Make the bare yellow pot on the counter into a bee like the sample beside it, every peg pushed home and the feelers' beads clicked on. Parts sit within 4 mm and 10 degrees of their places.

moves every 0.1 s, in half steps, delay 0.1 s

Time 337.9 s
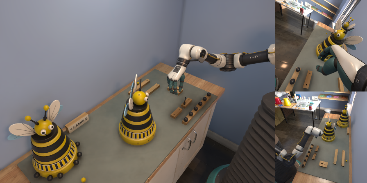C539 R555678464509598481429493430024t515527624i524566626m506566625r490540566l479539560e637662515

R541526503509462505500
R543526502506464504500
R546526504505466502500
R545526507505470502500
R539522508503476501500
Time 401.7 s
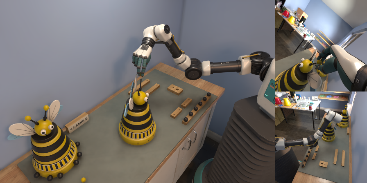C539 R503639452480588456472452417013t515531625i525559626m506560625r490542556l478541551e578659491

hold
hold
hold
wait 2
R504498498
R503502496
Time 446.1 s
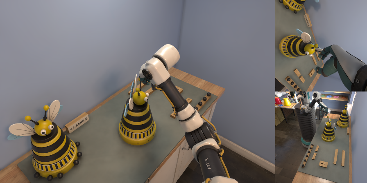C539 R517636428536584540413515547034t515522624i524571625m506571626r490541566l478539559e556647358

R558564530511536495500
R558572528513536494500
R556580529515536495500
R552586526516534497500
R551592524517534499500
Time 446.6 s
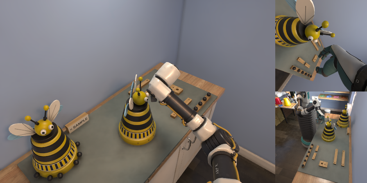C539 R533653436552579534433513573034t515522624i524571625m506571626r490541566l478539559e571651353

R551594522517532499500
R547598520518528500500
R544600517519524502500
R542600513520520504500
R540602510520518506500
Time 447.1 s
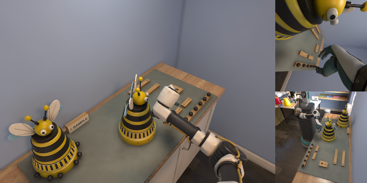C539 R547681443561574530457499590034t515522624i524571625m506571626r490541566l478539559e577662344

R539604508521516508500
R539600508520512508500
R538590511515506508500
R535574512512502506500
R528552511508500503500
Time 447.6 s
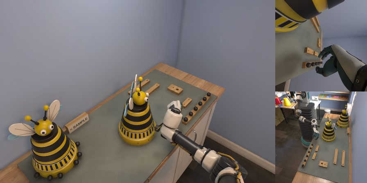C539 R557704445560573534467483593034t515522624i524571625m506571626r490541566l478539559e577670337

R519532507504500500500
R510512502
R502500499502500499500
hold
hold
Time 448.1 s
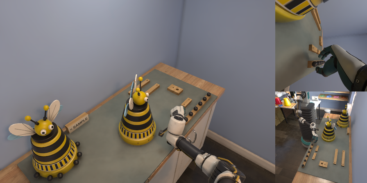C539 R561713448559572537467479592034t515522624i524571625m506571626r490541566l478539559e575672335

hold
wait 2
R509508505
R519520511
R522526514
R519522513
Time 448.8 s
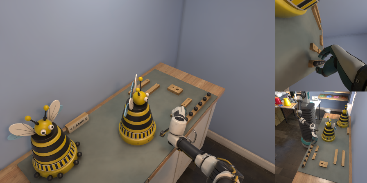C539 R564716449559572537468479592034t515522624i524571625m506571626r490541566l478539559e574672336

R519520511
R517516507
R511510504
hold
hold
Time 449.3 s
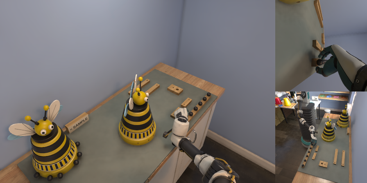C539 R568721452559572537467479592034t515522624i524571625m506571626r490541566l478539559e570673337

Rt500504500i500496500m500494499
hold
Rt500504500i500496500
Rt500504500i500496500m500495500
Ri500496500
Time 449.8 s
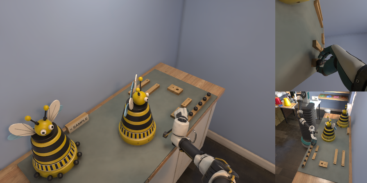C539 R568721452559572537467479592025t515526624i524567625m506565625r490541566l478539559e570673337

Rt500503500i500496500m500496500
Rt500499500i500496500m500501500
Ri500496500
Ri500498500
Rt501506499m500497499
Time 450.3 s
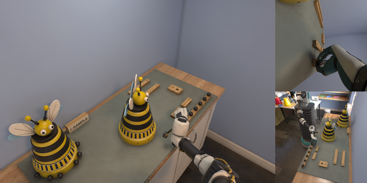C539 R568721452559572537467479592023t514526624i524562626m506565625r490541566l478539559e570673337

Rt501509499i499498499m500495499r500500497l501501498
Rt501506499i499499499m500497499
Ri499497499m500497499r500500497l501500497
Rt501506499r500500497l500500498
Rm500496499l500500498
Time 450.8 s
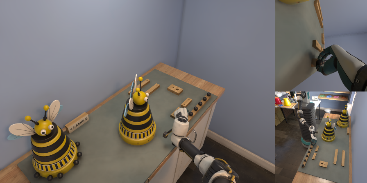C539 R568721452559572537467479592021t515528624i524563625m506563625r490541562l479539556e570673337

Rt500507499r500500497l500500498
Rt500507498r500500497l500501498
Rl500501498
Ri499496499r500501498l500501498
Rt501507498l500501498
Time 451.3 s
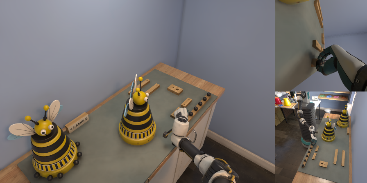C539 R568721452559572537467479592020t515528624i524563625m506563625r490541559l478540553e570673337

Rr500501498
Rm500496498r499501499
Rr499501499
hold
hold
hold
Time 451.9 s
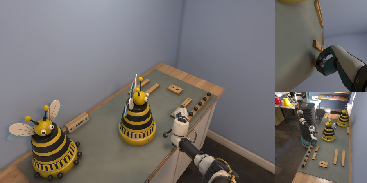C539 R568721452559572537467479592020t515528624i523562625m506563625r490542557l478541552e570673337

R499474498
R499456498501502502500
R499450498503506505500
R500460496504512514500
R501470493506518522500t500508499i500497499r500501499l500500499
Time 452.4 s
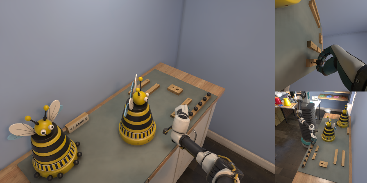C539 R568714452558573536470477593020t515527624i523562625m506563625r490542557l478541552e574671337

R501478493507520528500
R500486491507522530500
R500490491510524531500
R499494489512524530500
R499494489512522530500
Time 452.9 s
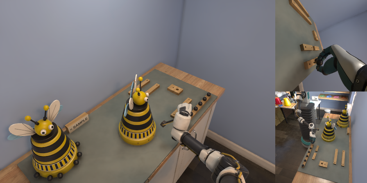C539 R567711450545583532495466594020t515528625i524562625m506563625r490543556l478541551e578668338

R498494487512522530500
R498496487513522532500
R498498486513522532500
R498498486513522532500
R497498484512522530500
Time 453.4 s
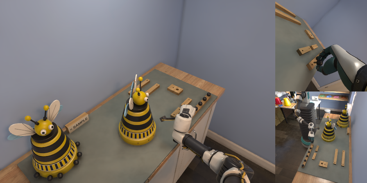C539 R566711448528590535524458588020t515528625i524562625m506563625r490543556l478541551e581667336

R497498484512522530500
R494500483512522530500
R494500483513522532500
R494502483515522531500
R494500483514522529500t499508498
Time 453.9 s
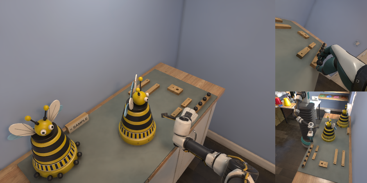C539 R565712444510590541551459576020t515528625i524562625m506563625r490543556l478541551e585667334

R491502480512522530500
R489502481512522530500
R486502480514524529500
R485502478514524529500
R484502476514524529500
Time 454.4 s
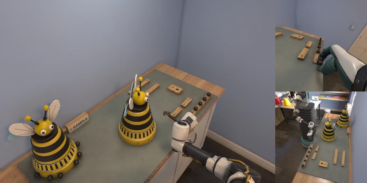C539 R562713440496585553576469556020t513528624i524562625m506563625r490543556l478541551e586669331

R482502475514524529500
R479502475513524527500
R476502474513524527500
R473504471513524527500
R468504469513526527500
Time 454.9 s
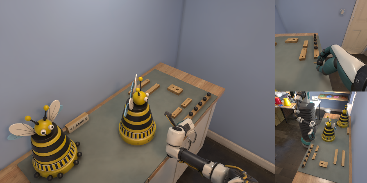C539 R557714435489577563591483538020t513528624i524562625m506563625r490543556l478541551e584673328

R462504467513526527500
R456504463512528525500t501508498
R446506457511528523500
R434506450510530522500
R420506443509530518500
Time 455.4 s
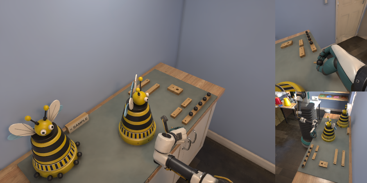C539 R544716424490566575599503510020t514528624i524562625m506563625r490543556l478541551e571684322

R406508438507528514500
R399510437503524507500t502509498m500495499
R397510438500520500500
R395512442496516495500
R397512447494512492500
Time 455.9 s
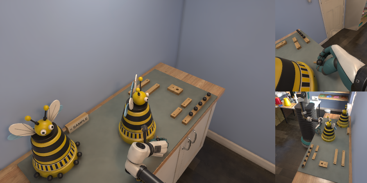C539 R522718411501563577599508491020t515528624i524562625m506563625r490543556l478541551e547693314

R400514452492508488500
R408512460491506486500
R427510477493504490500
R453506494495502494500
R478502500
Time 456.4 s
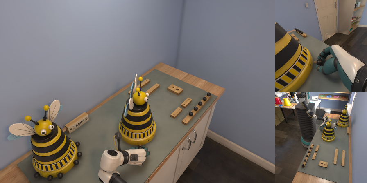C539 R499723402513568572599498485020t515528624i524562625m506563625r490543556l478541551e518690311

R493498499
hold
hold
hold
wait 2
R502498499
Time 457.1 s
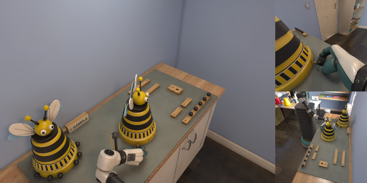C539 R498723402513568572599498485020t515528624i524562625m506563625r490543556l478541551e517689311

R504498505t500509497
R506496508500498500500
R503494507
R501496506
hold
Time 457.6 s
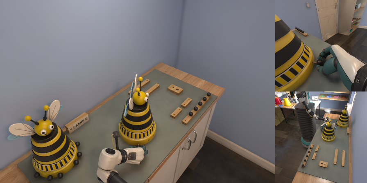C539 R499723404512568572599498486020t515528624i524562625m506563626r490543556l478541551e518689312

R499496503
R501496502
R501496502t500509498m499494497
R501496502
hold
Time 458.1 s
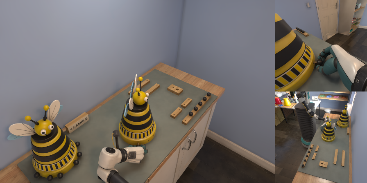C539 R499723405512568572599498486020t515528624i524562625m506563625r490543556l478541551e517688313

R499496503
hold
R500496504
R501496506
R500496509
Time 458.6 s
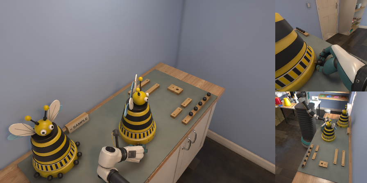C539 R499723406512568572599498486020t514528624i524562625m505563625r490543556l478541551e517688314

R499498507
R501498506
R501496506
R500496504
hold
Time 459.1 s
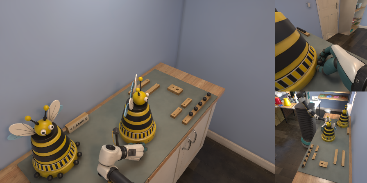C539 R499723409512568572599498486020t514528624i524562625m505562625r490543556l478541551e516687316

R501496497
hold
hold
hold
hold
hold
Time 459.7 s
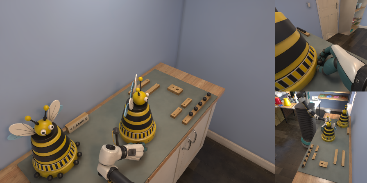C539 R499723409512568572599498486020t514528624i524562625m505562625r490543556l478541551e516686316

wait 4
Rt500508499i500498500m500497499
Rt500503500i500499500m500499500
Rt500499500i500501500m500501500
Rt500497500i500503500m500503500
R500498500t500496500i500505500m500504500
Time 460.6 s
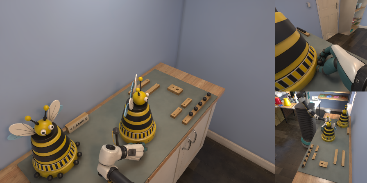C539 R499723409512568572599498486022t514526624i524563625m505564625r490543556l478541551e516686316

Ri500504500
Rm500502500
hold
Rt501499500
Rt501499499
hold
Rt502499499
Rt501500500
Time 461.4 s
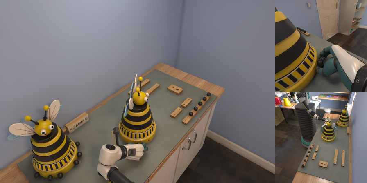C539 R499723409512568572599498486030t514522623i524567625m505567625r490543556l478541551e516686316

hold
R500494496
R499482483
R497472470t500501501i500502500m500501500r500500501l500500501
R494468465m500502500r500498504l501499504
R496472469i500502500m501502500r500499503l501499503
R498480481t501501500r500498506l501498505
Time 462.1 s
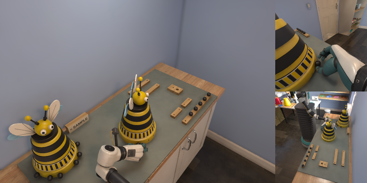C539 R498718404512568572599498486031t514523624i524569625m505569625r490542558l478541553e517689312

Rr500500504l500500503
Rr500500504l500500503
Rr500500502l500500502
Rr500500502
Rl501500501
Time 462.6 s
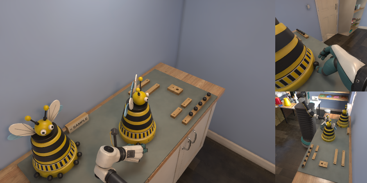C539 R498717403512568572599498486031t515524624i524569625m506570625r490541564l478540558e517689312

Rr500500502l501500501
R507486497499498498500r500499501
R516466497497492493500r500499501
R530448497490486485500
R538438502487482477500
R544436504485480474500
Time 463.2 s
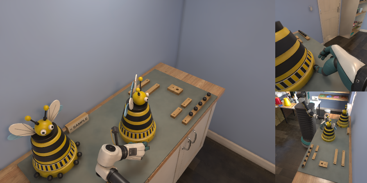C539 R501712402512570570599492491031t515524624i524569625m506570625r490540566l479540559e520690311

R540438505484478472500
R535446503484478472500
R529454506484478472500
R527462505484476472500
R524468509484476472500
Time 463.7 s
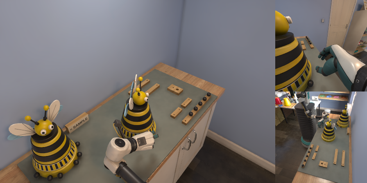C539 R511697404517577562593467515031t515524624i524569625m506570625r490540566l479540559e531692314

R524476509484474472500
R522482509487474473500
R520488508487474473500
R519490511485474474500
R517494512486474476500
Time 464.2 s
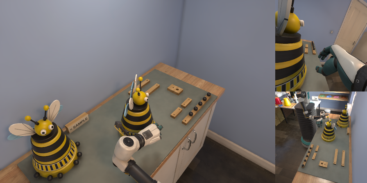C539 R517693406523580556577450540031t515524624i524569625m506570625r490540566l479540559e540692315

R517498512488474475500
R516500510488472475500
R516500510488472475500
R518502509489472477500
R517504507489472477500
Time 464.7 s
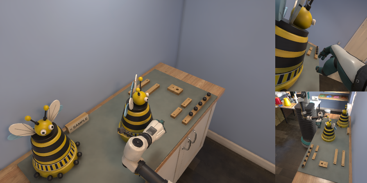C539 R521693409527581553555442560031t515524624i524569625m506570625r490540566l479540559e549692315

R514502507489472477500
R512500506488472475500
R511500504491470476500
R512498503491470476500
R515494504493472477500
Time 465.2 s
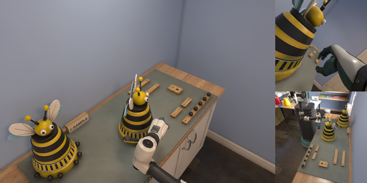C539 R525695412531580552525441577031t515524624i524569625m506570625r490540566l479540559e562690316

R520488504494476478500
R520488504495480480500
R517488503498486486500
R510492502498492492500
hold
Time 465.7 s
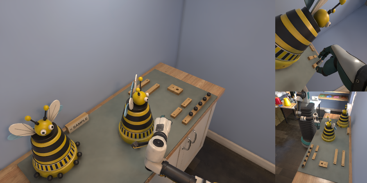C539 R530693413535577554499443582031t515524624i524569625m506570625r490540566l479540559e577684318

hold
hold
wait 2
R497498499
hold
hold
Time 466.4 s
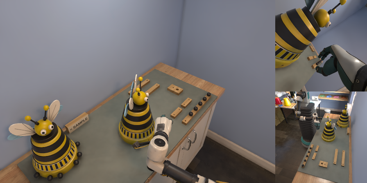C539 R531693413535577554497443582031t515524624i524569625m506570625r490540566l479540559e578683319

hold
B500499500
B500495500
B500490500
B500484500
B500479499
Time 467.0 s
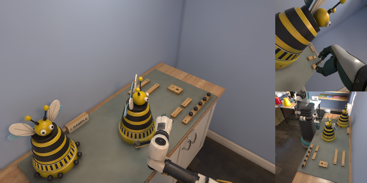C539 R533693416535577554497443582031t515524624i524569625m506570625r490540566l479540559e580683322

B500474499
B501470499
R496496497 B501466499
B500462499
B500459499
